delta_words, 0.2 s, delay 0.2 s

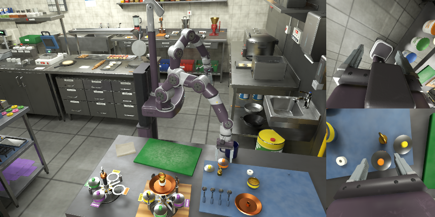R 316 967 1050, -8 94 -33, -97 1 25, 74. L 364 807 1865, 15 98 -15, 10 -16 -98, 94. Base. Camera 1041, -2 50 87, 100 5 0

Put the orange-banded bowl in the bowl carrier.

R right 1 down 14 away 2 L right 0 tipaway 0 B500500500
